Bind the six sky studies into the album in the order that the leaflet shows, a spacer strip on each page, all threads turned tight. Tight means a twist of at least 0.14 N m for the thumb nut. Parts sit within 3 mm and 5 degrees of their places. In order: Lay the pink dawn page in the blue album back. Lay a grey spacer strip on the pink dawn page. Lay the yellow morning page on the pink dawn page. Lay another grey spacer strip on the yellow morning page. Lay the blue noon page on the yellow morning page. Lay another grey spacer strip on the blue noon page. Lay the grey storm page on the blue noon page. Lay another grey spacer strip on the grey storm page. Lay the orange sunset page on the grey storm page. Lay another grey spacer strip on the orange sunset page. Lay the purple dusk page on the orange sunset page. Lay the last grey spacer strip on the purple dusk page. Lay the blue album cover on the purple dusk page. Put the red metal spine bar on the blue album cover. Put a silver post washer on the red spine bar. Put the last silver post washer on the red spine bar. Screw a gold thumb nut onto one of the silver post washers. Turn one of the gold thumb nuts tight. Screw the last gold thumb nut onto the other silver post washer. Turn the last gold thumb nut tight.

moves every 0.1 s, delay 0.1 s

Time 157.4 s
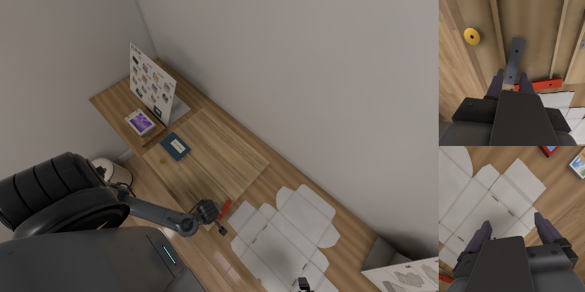C566 R577687184533594503515498401094e485635130 L489714254500600500588500547036e405647265 E547566

L500504500500500500500
hold
hold
L500501501500500500478
hold
hold
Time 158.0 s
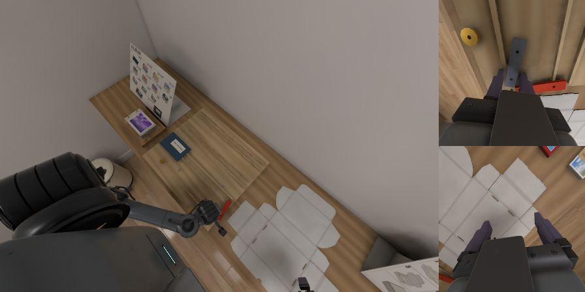C566 R577687184533594503515498401094e485635130 L489715254500600500589500546036e405647262 E547566

L500501500
hold
hold
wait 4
L500491500
L500481500
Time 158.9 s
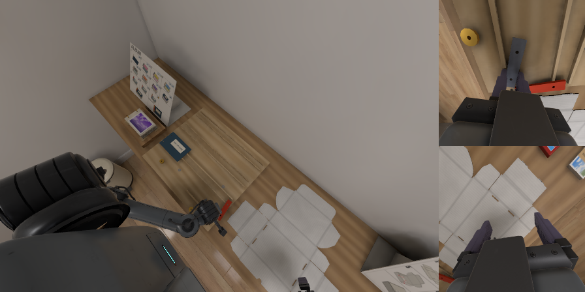C566 R577687184533594503515498401094e485635130 L489715254500600500589500546023e405647262 E547566

L496472506500503500500
L489468512500505500500
L477476523500507500500
L467487535499509500500e464485488
L461493542499511500500e461485463
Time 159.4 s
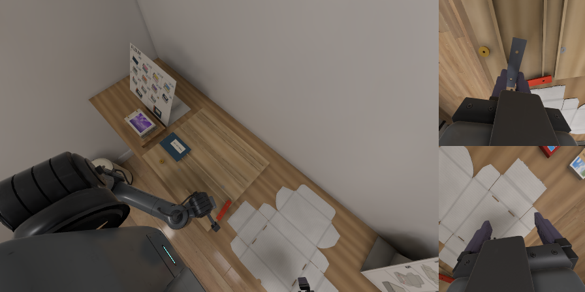C566 R578687187533594504515498401094e485635132 L482701264501600500592499539023e400643279 E547566

L459495545500512500500e468486447
L457496549501513501500e483489436
L455496550502514501500e500493435
L454496550504514501500
L454496551507514502500
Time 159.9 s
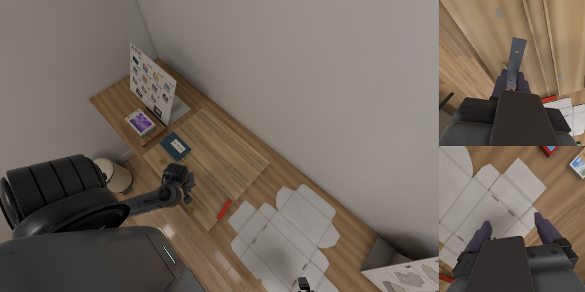C566 R577687184533594503514498401094e485635130 L459698288501600499599499515023e389637245 E547566

L453496551508515504500
L452496550507515505500
L453496549506515506500
L454496549506515507500
L453495550505515508500
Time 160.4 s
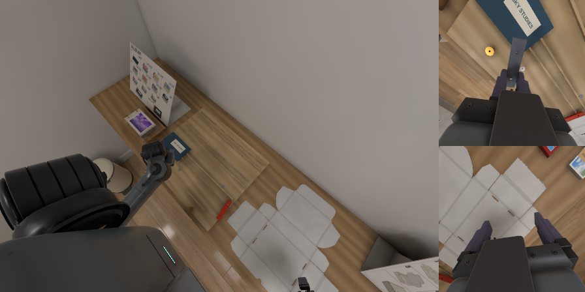C566 R577687184533594503514498401094e485635130 L434695315496599511599505487023e406641229 E547566

L453495549503515508500
L454496548499515506500e515515539
L455496547495514504500e510513550
L455495547493514501500e506509556
L456495546493514499500
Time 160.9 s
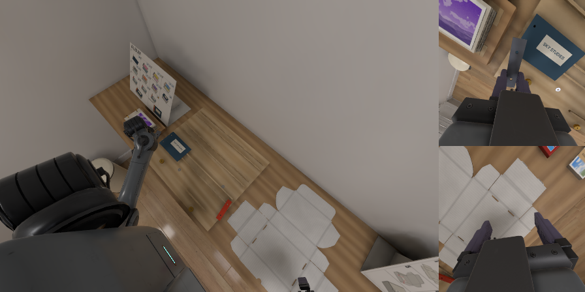C566 R577687184533594503515498401094e484635130 L410692342491599512590513459023e417649247 E547566

L457495545493513498500
L457495545493513497500
L457496546494512496500
L457498546496511496500
L457499545498510498500
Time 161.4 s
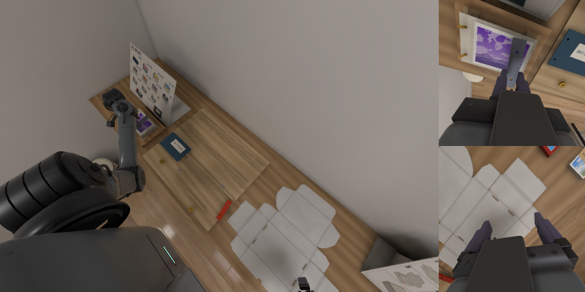C566 R577687185533594503515498401094e484635130 L386690367499600500578501437023e418648281 E547566

L459501542500509500500
L467505534500506501500
L478510524
L488512512501500501500
L495511504
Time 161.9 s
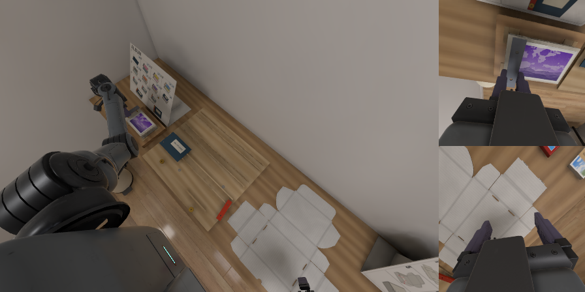C566 R577687185533594503515498401094e485635130 L369692386500600498570499429023e412634307 E547566

L499509501
L500507501
L499504500
hold
L500501500
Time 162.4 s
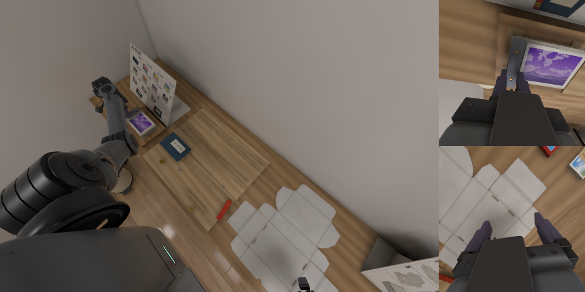C566 R577687184533594503514498401094e485635130 L368696386500600499570500429023e412632309 E547566

hold
hold
L500499500
hold
hold
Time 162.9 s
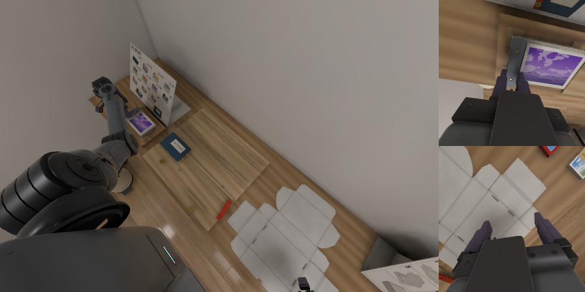C566 R577687184533594503515498401094e485635130 L368696386499600499571500429023e412632309 E547566

L500506500
L500511500
L500510500
L500507500500500500510
L500503500500500500507
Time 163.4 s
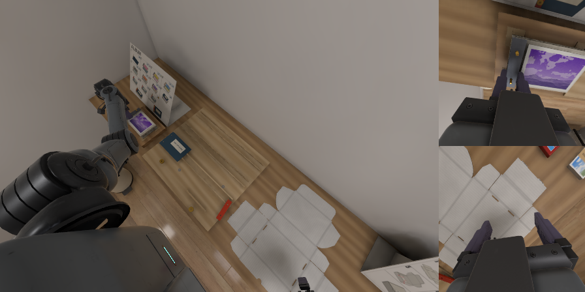C566 R577687184533594503515498401094e485635130 L368699386500600499571500429023e412632309 E547566

hold
hold
hold
hold
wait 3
R499503510499493501460 L500494500
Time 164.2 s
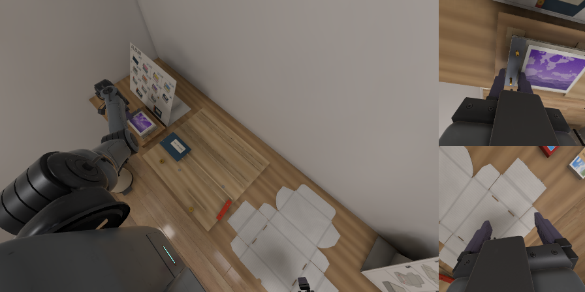C566 R577687184533594503514498401094e485635130 L368700386500600499571499429030e412632310 E547566

R498506521498484502460 L500488500
R498507529497479502460 L500482501
R497507534497475502500 L501480500
R497504538496471501500 L506486497500502501500
R495501543496469501460 L511493495499503502500
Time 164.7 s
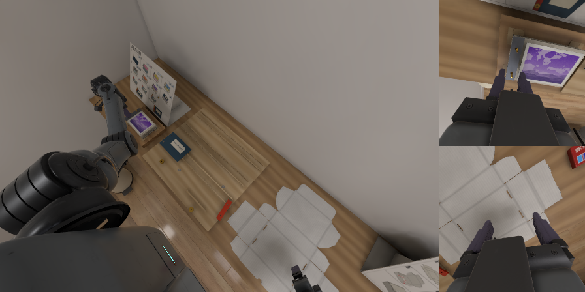C566 R576690196529595509544495410080e489640136 L368693386499600499571500429030e411633308 E547566

R496499544496466500464 L515495493499504503500
R496499546496464500500 L516495493499505503500
R495499547496462498500 L518494492499506503500
R495498547496461497500 L521493491499506503500
R496498544496461496500 L524494490499507503500
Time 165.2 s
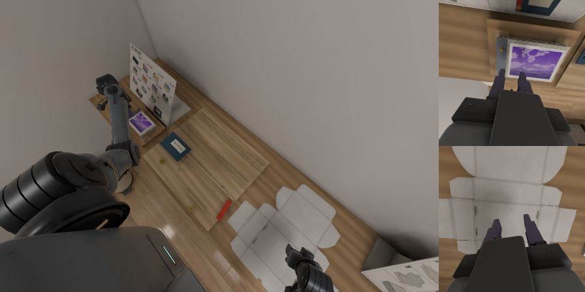C566 R574690218521596517586489450050e498648151 L375689383494600498565502424030e413638301 E547566

R496498544496462495500 L526494490499507503500
R495497541496464494500 L529493489499508503500
R497496537496466494500 L531493487499508503500
R497494533496468494500 L534493485498509502500e496506483
R497493530496471494500 L536493486499509502500
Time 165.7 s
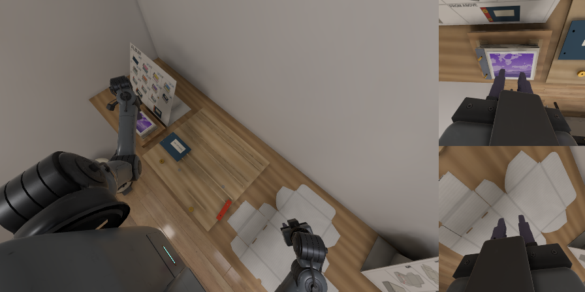C566 R572689244516596522594478528030e508652166 L391685376487599498552506415030e414644290 E547566

R497493525497475494500 L538493486499510503500
R498493519498480495500 L541494483499510502500
R499496510499489497500 L544494481499510502500
L546494481500511502500
L548494480500511501500
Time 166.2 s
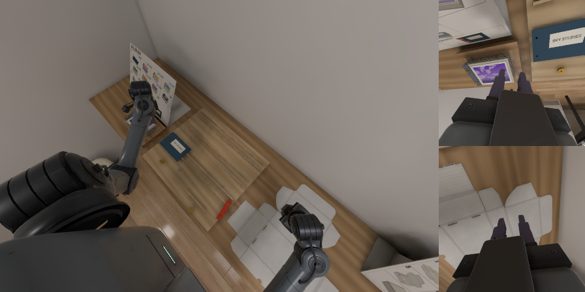C566 R571685256516596524572472563030e514652175 L411682368482598500537506407030e411646281 E547566

L550495479499511500500
L552496479500512500500
L554497478500512500500e500500498
L555498476500512500500
L556498475500512499500
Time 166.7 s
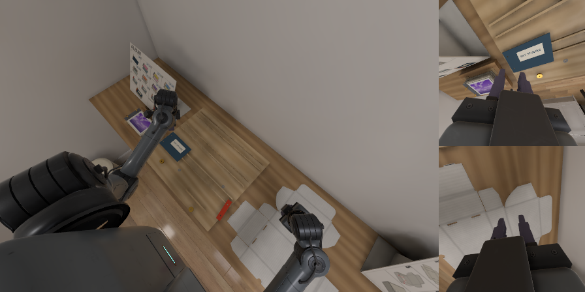C566 R570685256516596524572472564030e514652175 L441679355480598504513507401030e411647277 E547566

L556499474500512498500
L556500473500512498500
L556501472500512498500
L557501472500512497500
L556502471500512497500
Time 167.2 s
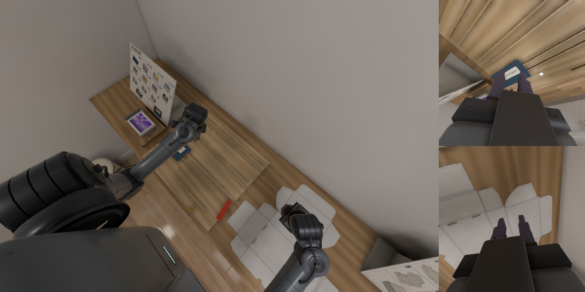C566 R570685256516596524572472564030e514652175 L472678340483598509490508401030e416648278 E547566

L554503470500512496500e520503503
L552504470500512496500
L551505470500512495500
L550505469500511495500
L547505469500511495500
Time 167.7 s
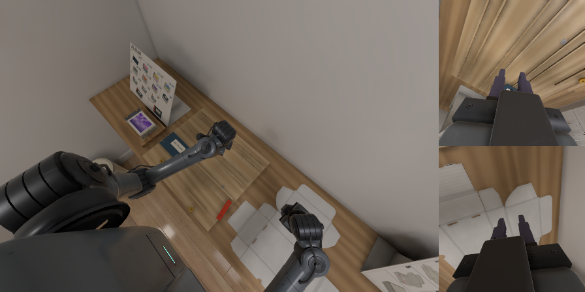C566 R570685256516596524572472564030e514652175 L501680323492599513468509406030e427650278 E547566

L544506469500511495500
L541506469499511494500
L538506468499510494500
L535506469500510495500
L532506470500509495500
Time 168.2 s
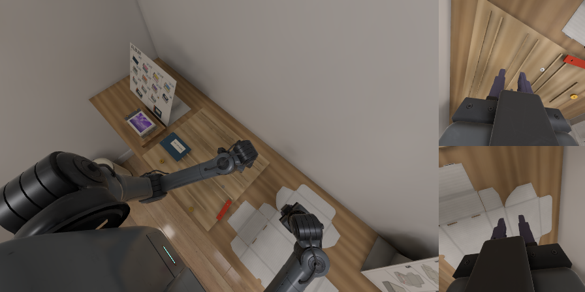C566 R570685256516596524572472564030e514652175 L525683305504599512451513414030e438651274 E547566

L529505471499509494500
L526505472499509494500
L524505473499508495500
L521505474499507495500
L519503476499507495500
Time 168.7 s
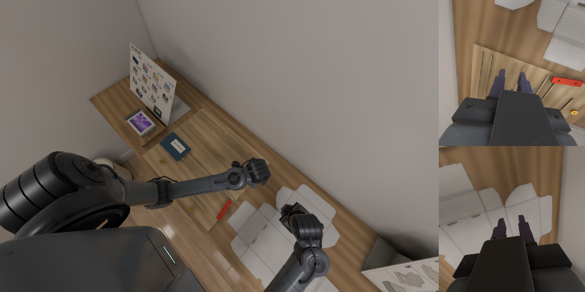C566 R570685256516596524572472564030e514652175 L540686289515598510438517423030e445651269 E547566

R500500500 L516501478499506496500
L514498479499506496500
L512495481499505496500
L509494484499504497500
L505496490500503498500
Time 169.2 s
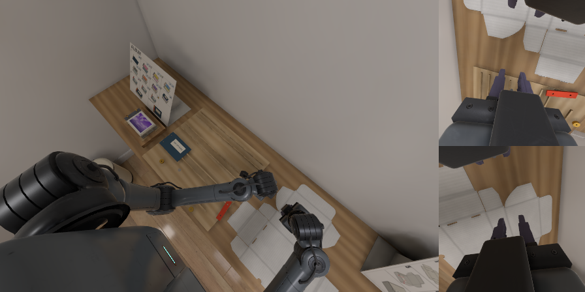C566 R571685256516596524572472564030e514652175 L549686277524597506431521430030e448651264 E547566

hold
hold
L500500501
hold
hold
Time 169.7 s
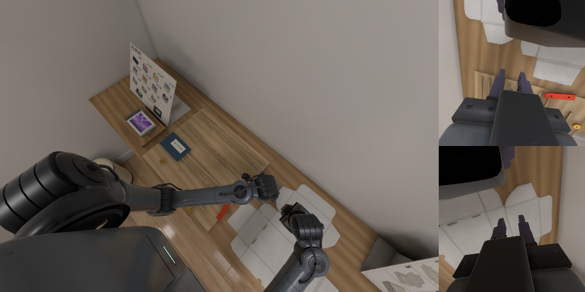C566 R571685256516596524572472564030e514652175 L551685274526596505430522432030e448651263 E547566

R500498500 L500498500
R500492500e499492503 L500492500e500492499
R500488500e500486502 L500487500e500486499
R501489500e501487500 L501489500e500487500
R500495500e500494500 L500496500e500494500
Re499499500 Le500499500
